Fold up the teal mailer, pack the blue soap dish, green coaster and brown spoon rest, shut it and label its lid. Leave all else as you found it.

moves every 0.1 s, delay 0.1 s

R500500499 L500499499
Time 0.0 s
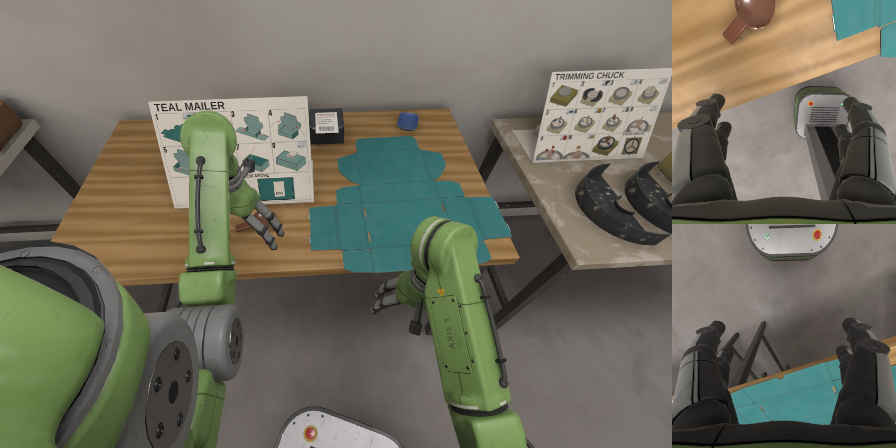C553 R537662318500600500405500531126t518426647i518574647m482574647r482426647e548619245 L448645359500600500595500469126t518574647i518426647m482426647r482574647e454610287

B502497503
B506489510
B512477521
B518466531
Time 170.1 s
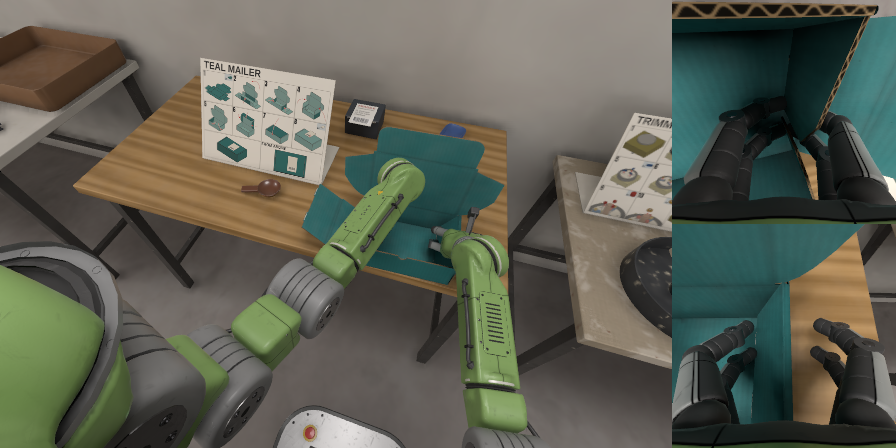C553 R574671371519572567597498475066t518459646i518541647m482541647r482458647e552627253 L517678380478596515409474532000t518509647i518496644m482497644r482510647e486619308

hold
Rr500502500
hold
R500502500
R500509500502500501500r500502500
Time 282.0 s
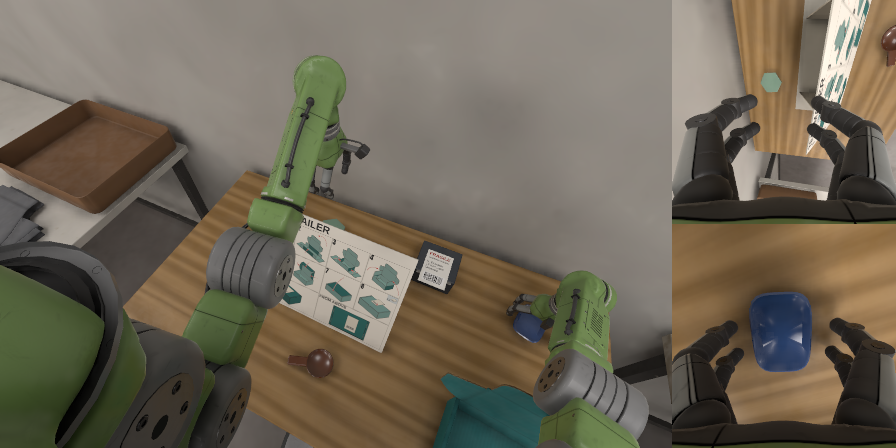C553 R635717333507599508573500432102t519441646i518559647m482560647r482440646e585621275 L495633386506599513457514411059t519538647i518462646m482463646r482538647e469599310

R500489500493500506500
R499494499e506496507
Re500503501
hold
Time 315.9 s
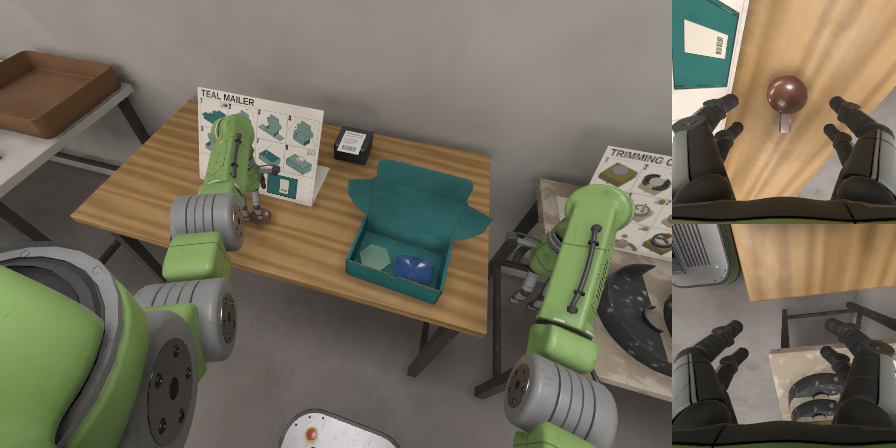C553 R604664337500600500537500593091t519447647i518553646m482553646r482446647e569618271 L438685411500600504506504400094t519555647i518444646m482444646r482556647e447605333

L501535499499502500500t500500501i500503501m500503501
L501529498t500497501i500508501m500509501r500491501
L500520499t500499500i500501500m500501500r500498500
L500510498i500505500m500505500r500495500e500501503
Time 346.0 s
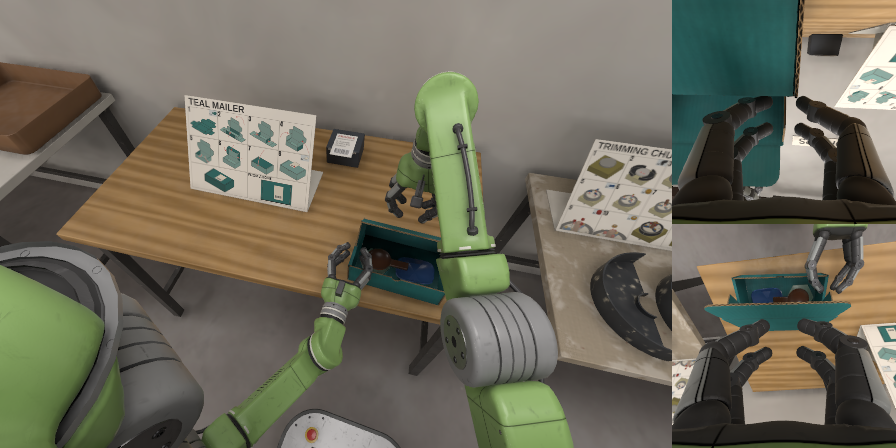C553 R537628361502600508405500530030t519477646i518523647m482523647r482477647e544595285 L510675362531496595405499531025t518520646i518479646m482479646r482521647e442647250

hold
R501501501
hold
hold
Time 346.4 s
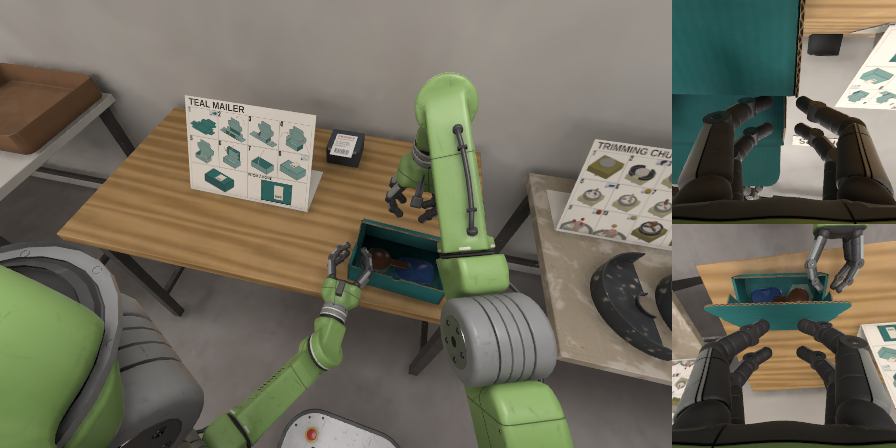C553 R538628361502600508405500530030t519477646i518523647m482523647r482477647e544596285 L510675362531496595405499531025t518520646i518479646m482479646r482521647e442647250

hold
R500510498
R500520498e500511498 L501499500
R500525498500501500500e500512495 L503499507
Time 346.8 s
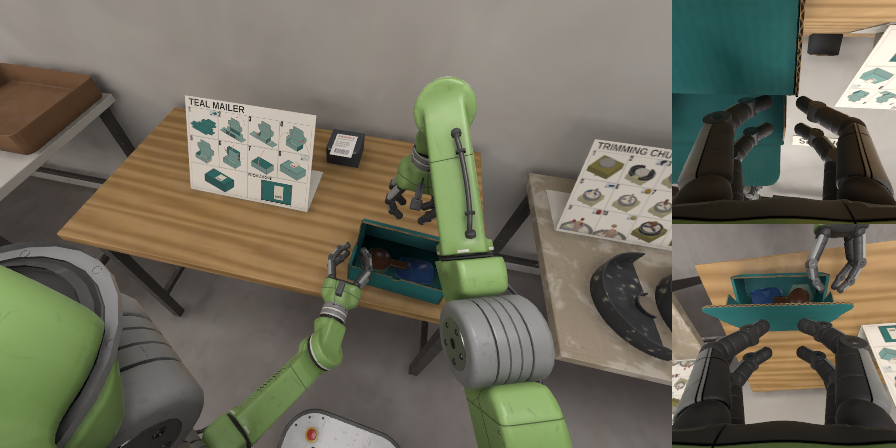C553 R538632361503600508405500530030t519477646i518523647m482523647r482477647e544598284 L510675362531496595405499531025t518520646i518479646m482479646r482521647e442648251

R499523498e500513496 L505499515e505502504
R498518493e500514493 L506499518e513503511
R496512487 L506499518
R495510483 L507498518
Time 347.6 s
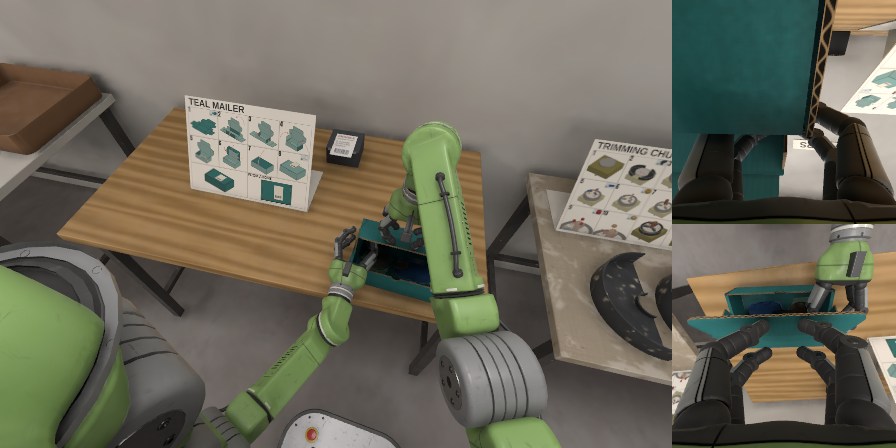C553 R535643354503600509405500531030t519477646i518523647m482523647r482477647e543606276 L514675374531496595405499531025t518520646i518479646m482479646r482521647e450649258

R500500499 Lt500498500i500502500m500502500r500497500
Lt500496500i500505500m500504500r500495500
Lr500495500
Rt499500501 Lt500496500i500505500m500504500r500495500
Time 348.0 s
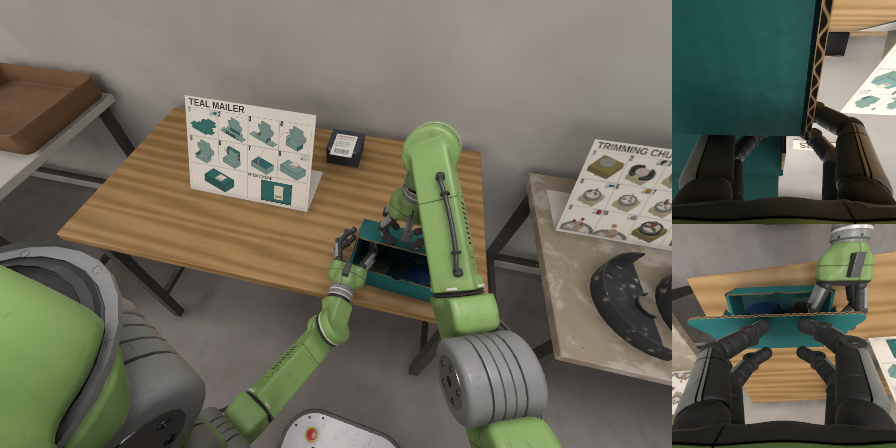C553 R535643354503600509405500531030t519477646i518523647m482523647r482477647e543606276 L514675374531496595405499531018t518517646i518483646m482482646r482518647e450649258

Lt500496500i500505500m500504500r500495500
Lt500496500i500505500m500504500r500495500
Lt500496500i500505500m500504500r500494499
Lt501496500i500505500m500504500r500494499
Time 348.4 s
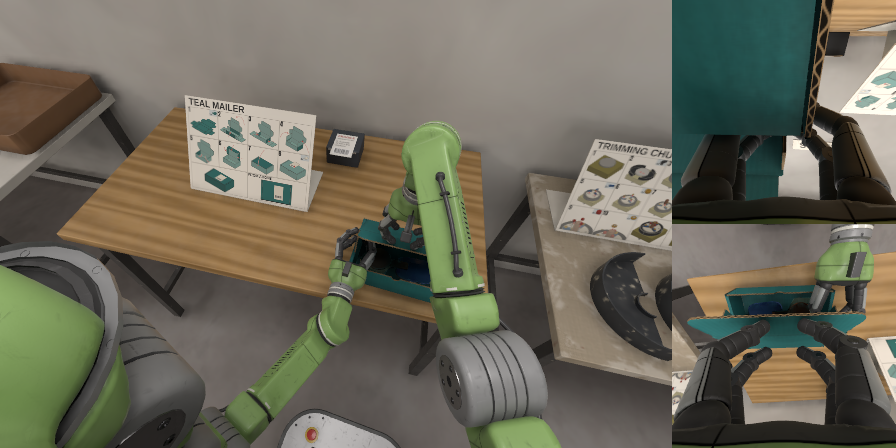C553 R535643354503600509405500531030t518477647i518523646m482523647r482477647e543606276 L514675374531496595405499531008t518512646i518488647m482486646r482512647e450649258

Rt501499499 Lt501496500i500505500m500504500r500495500
Lt500496500i500505500m500504500r500496500
Lt500496500i500505500m500504500r500501500
Lt500501501i500500499m500504501r500501500
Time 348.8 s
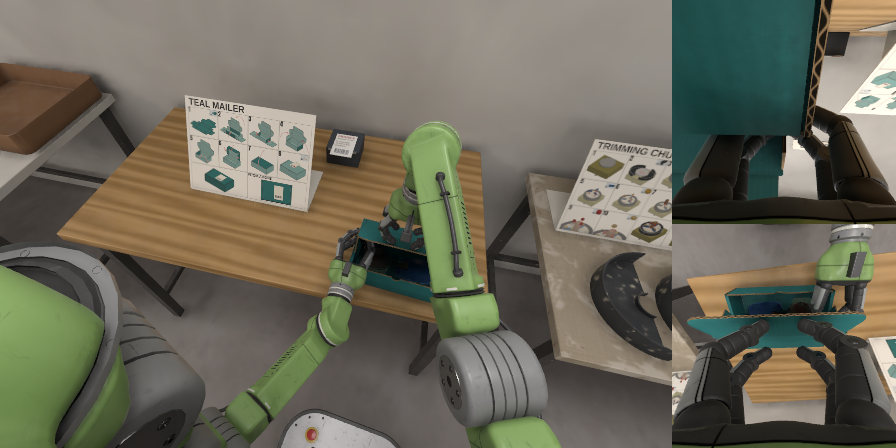C553 R535643354503600509405500531030t518477646i518523646m482523647r482477647e544606276 L514675374531496595405499531000t518508647i518492647m482491646r482508647e450649258

Lt500501500i500500499m500504500
Lt500493497i500511495m500508496r500491496
Lt500481490i500528485m500525485r500474486
Rt500500501 Lt500471482i500540471m500537472r500461472
L500499499t500469479i500542467m500540468r500458468
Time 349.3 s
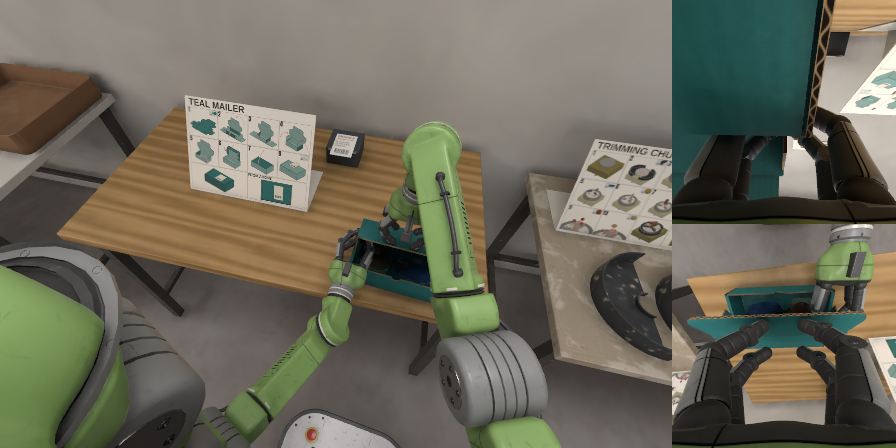C553 R535643354503600509405500531030t519477647i518523646m482523647r482477647e543606276 L514675374531496595405499531000t519507646i518494646m482494645r482506645e450649258

Li500542467r500459469
Rt500501500 Lm500539469r500460469
Lt500471480
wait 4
L501498498
hold
R500499498t500500499
hold
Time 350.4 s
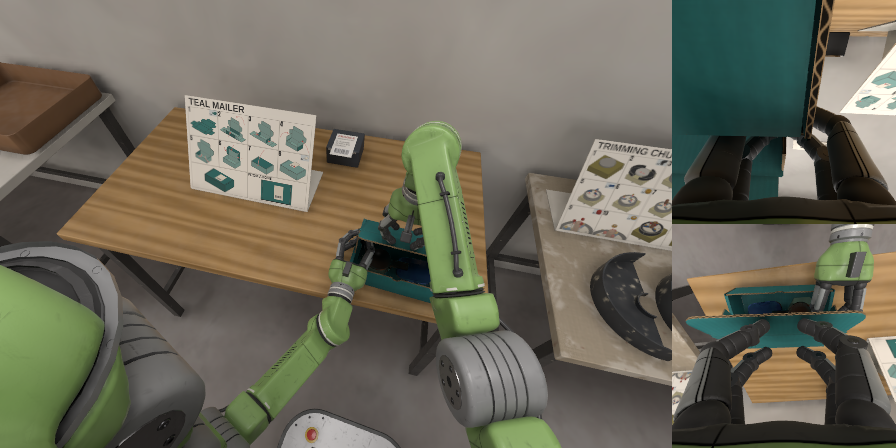C553 R535643354503600509405500531030t518477646i518523646m482523647r482477647e544606276 L514674374532497595405499531000t519506645i518494646m482494645r482506645e450649257

L500499499
R499501497501500500500
R498503494503500499500
R498506491504500498500t500500501
R497509489505500498500
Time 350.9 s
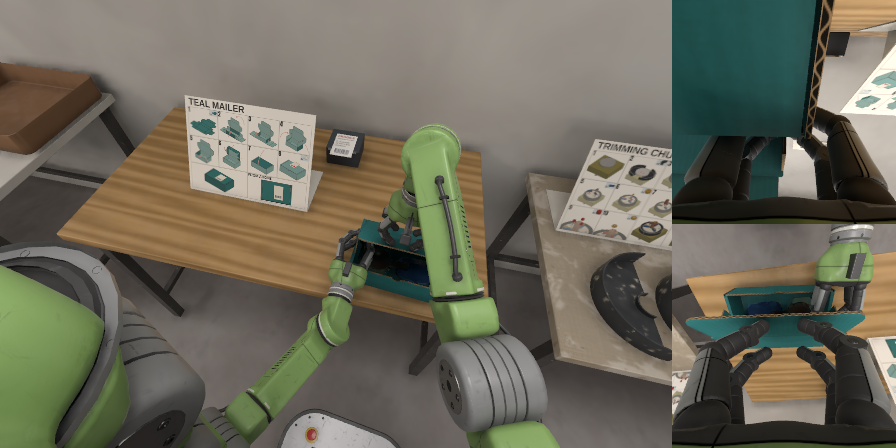C553 R535644353504599511405500531030t518477646i518523646m482523647r482477647e543608273 L514675374532496595405499531000t519506645i518494646m482494645r482506645e450649257

R497513488506500498500
R497516489507500498500 Li500543466m500539471
R498517491508500498500
R498518492507500498500
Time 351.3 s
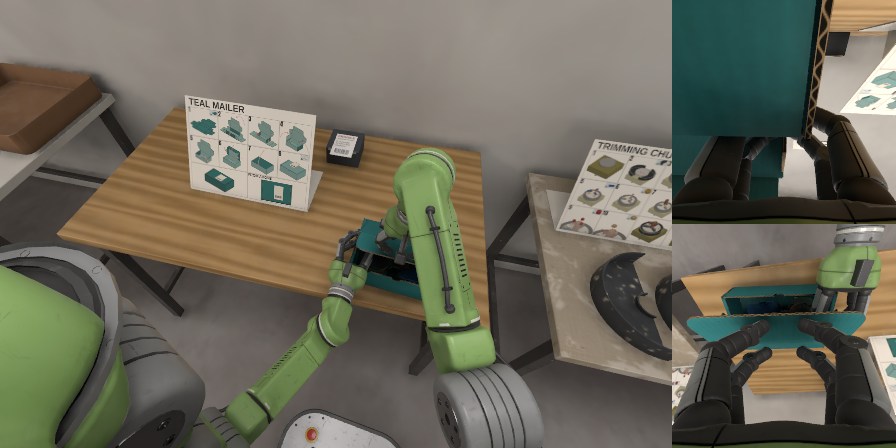C553 R534648349506598521405500531030t518477647i518523646m482523647r482477647e543617265 L514675374532496595405499532000t519506645i518494646m482494645r482506645e450649258

R498519494507500498500 L500498500500500500500
R499519496507500497500
R499518498506500498500
R500517500506500498500i500500501
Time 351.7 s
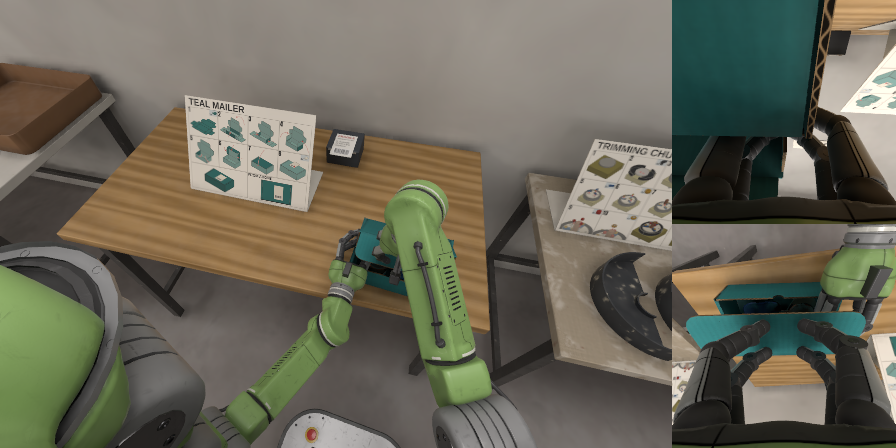C553 R533655348510595530405500531029t518477647i518523646m482523647r482477647e544623258 L514674374532495595405499532000t519506645i518494646m482494645r482506645e450649258

R501515501506500498500t500499500
R501513501505500499500
R501511501502500499500
hold
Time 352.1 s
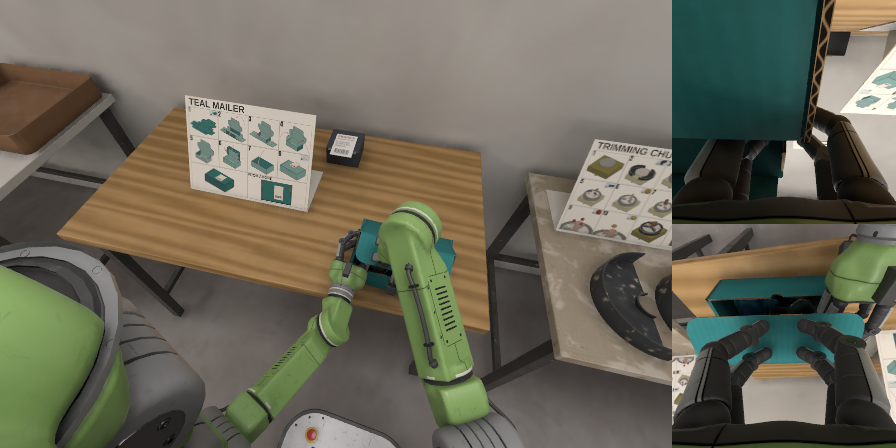C553 R533659349511592538405499531030t518477647i518523647m482522646r482477646e544627255 L514675374532496595405499532000t519507645i518495646m482494645r482506645e450649258

Rt500501500i500500499
R501506499499500500500
R501506499
Rm500501502
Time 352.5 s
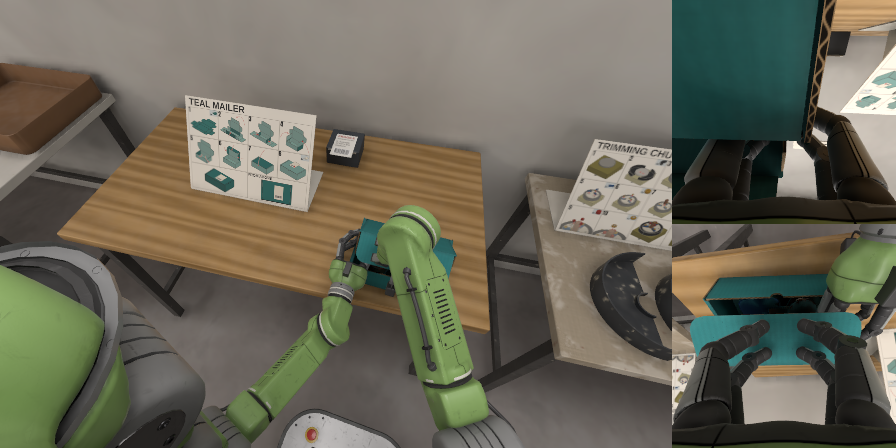C553 R533660349512591539405499531029t518477647i518523646m482522646r482477646e544627254 L514675374532496595405499532000t519506645i518495646m482494645r482506645e450649258

R500506495496500501500r500501501
R498508489492499502500m500502502
R497510485492499502500r500500501
R496512484
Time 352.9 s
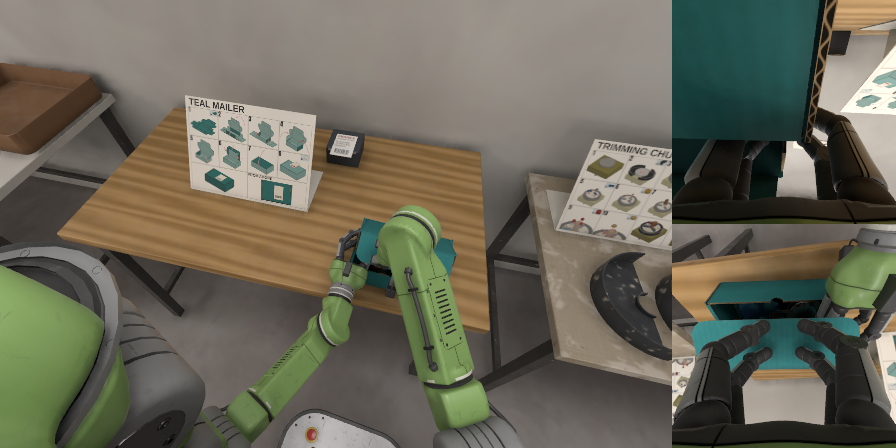C553 R533661347510594533405500530029t518477647i518523646m482521646r482478647e544626254 L514674374532496595405499532000t519507645i518495646m482494645r482506645e450649258

R496511487m500503501 Lt500484491i500525485m500522488r500478487
R498508492499500499500m500503501 Lt501500500i500501500m500501500r500499500
R500505497 L497500491t500501500i500499500m500499500r500501500
Rm500503501r500499500 L492501476t500501500i500499500m500499500r500501500
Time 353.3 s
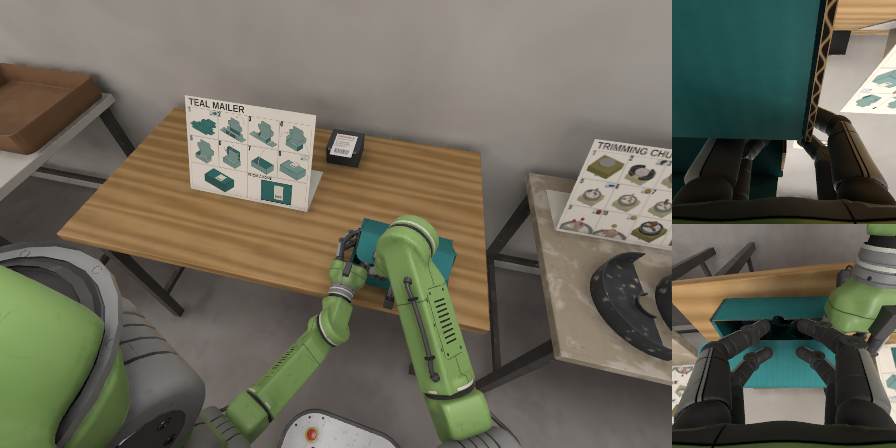C553 R531664342510594532404500530029t518477647i518523646m482522647r482477647e545627251 L514674374532496595405499532000t519508646i518493646m482493646r482508646e449649257

R500502500 L489501464t499501499i500499499m500499499r500501499
Rm500504501 L487502459t500502499i500498499m500498499r500501499
L485500468499493498500t500489495i500517492m500515493r500484493
L480499485498482496500t500477489i500532481m500531482r500469482
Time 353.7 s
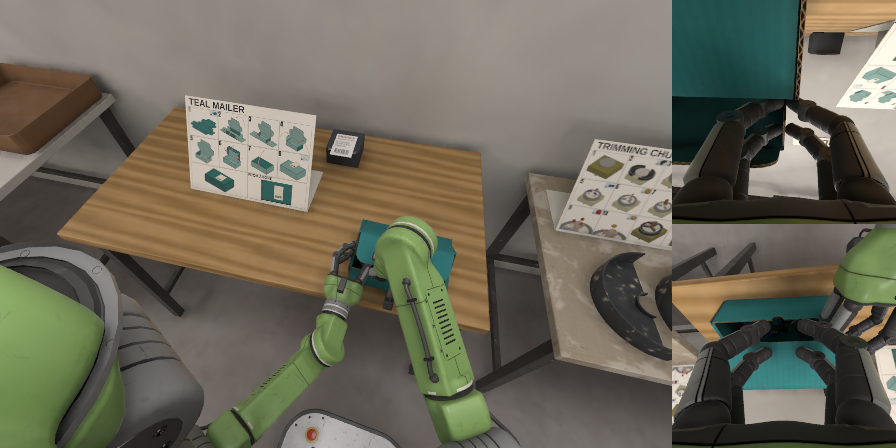C553 R532665343510594532404500530029t518477647i518523646m482522646r482477647e545627252 L509675360530496595405499530002t519510645i518492646m482491645r482509645e440647250

L477500497496474494500t500471482i500540470m500540471r500461471
Rm500505502 L473499502491468493500
L470497502484463493500
Rm500505501 L471493504475464493500
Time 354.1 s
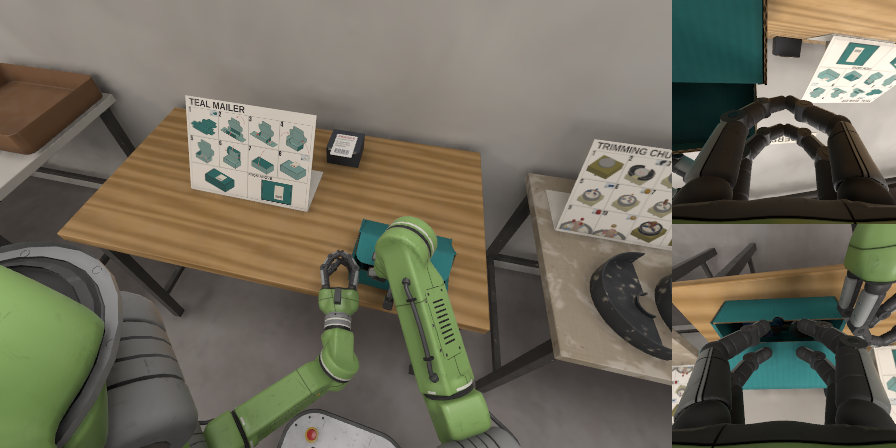C553 R532665342510594531404500530029t518477647i518523646m482523647r482477647e545627252 L498674359492504600401509492000t519506645i518497644m482496644r482505644e443648257

L477491504471472493500t500500502i500499503m500500503r500500503
L489493503480485495500m500499503r500501503
Li500499502r500500502
Rm500503501 L499499501t500498499i500504498m500504498r500496498
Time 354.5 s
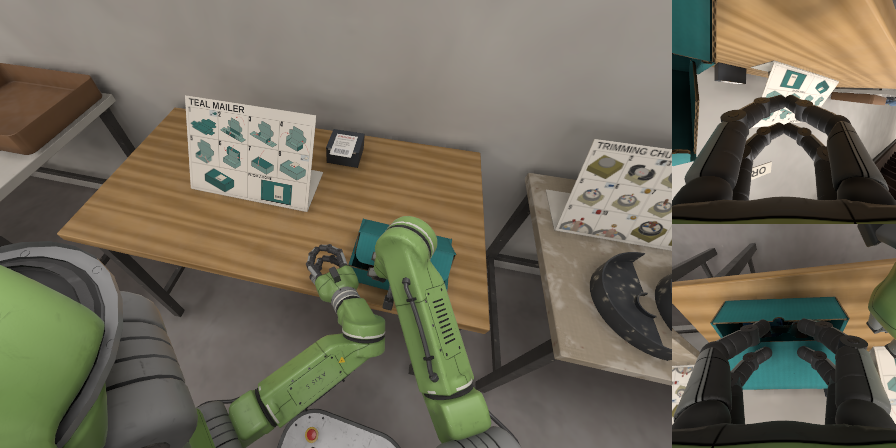C553 R531665343510594531404500530029t518477647i518523646m482524647r482477647e544627252 L489673359464535586409508459000t519507647i518494647m482493647r482507647e449648261

Lt499497498i500506497m500506497r500494497
Li500506497
Rm500503501
hold
L499500500
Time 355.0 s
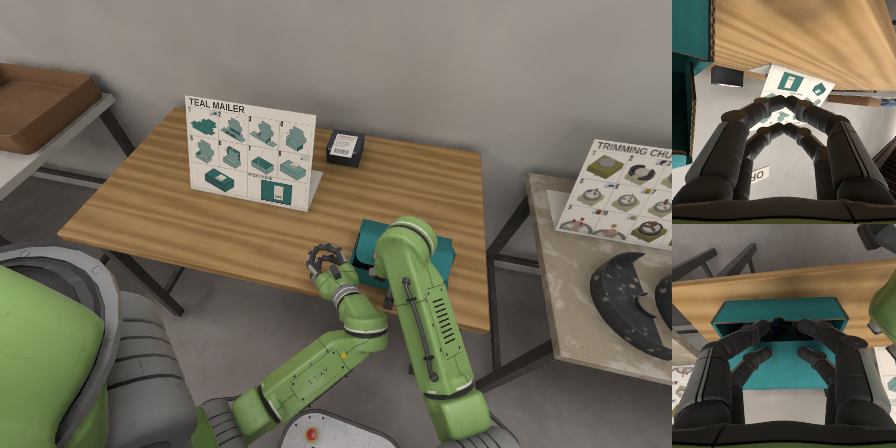C553 R532665343510594531404500530029t518477647i518523646m482524647r482477647e544627252 L489672360463535586410508458000t518508647i518495646m482494646r482507647e450648261

Lm500505498
Rm500502501
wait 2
L477492511m500504498r500496498
L453484522
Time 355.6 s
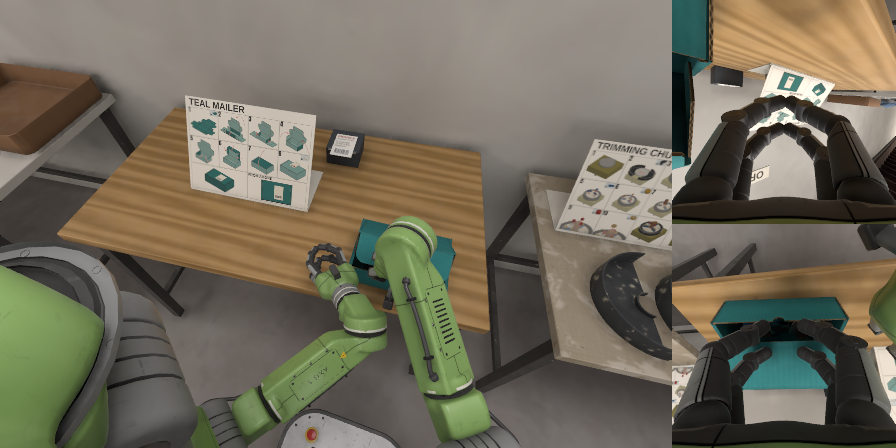C553 R532665343510594531404500530029t518477647i518523646m482523647r482477647e544627252 L488672360463535586410508458000t518508646i518495646m482494646r482507647e449648260

L441479526i500504498
L447480526497500499500
L478485527485500494500
L513491529472502488500
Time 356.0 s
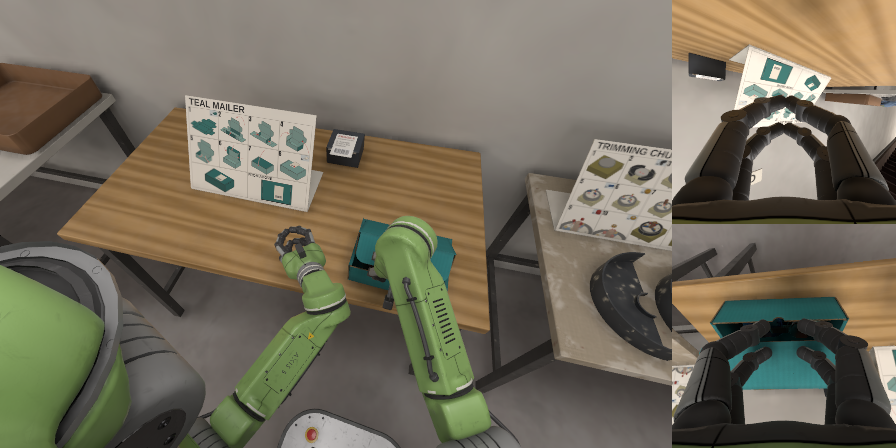C553 R532665343510594531404500530029t518477647i518523646m482523647r482477647e545627252 L467665372463540584410507457000t518508646i518495646m482494646r482507646e450647256

L534493535468511484500
R501502501500500500500 L537492539470522482500t500498498
L530491527477531483500
R500500499 L522491510485536483500
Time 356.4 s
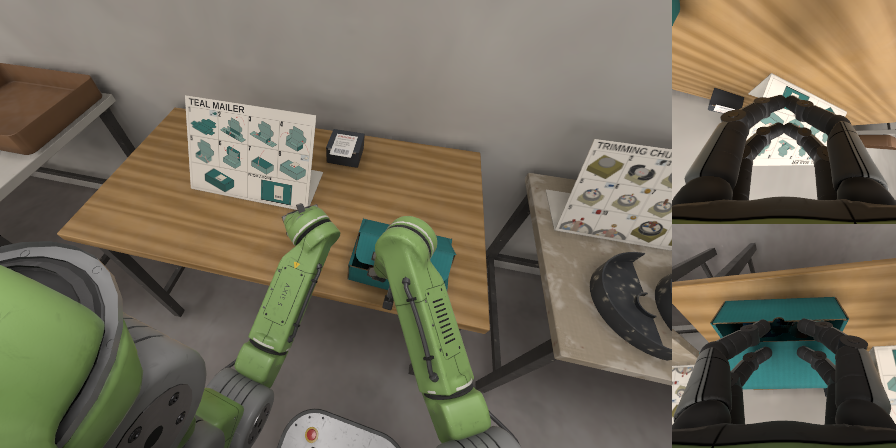C553 R531665343510594532404500530029t518477647i518523646m482524647r482477647e544628251 L479663385492577563405512473000t518508646i518495646m482494646r482507646e460643280

L533494502486531485500
L550496502484524488500r500496498
L563500505481520490500
L565503506479519490500
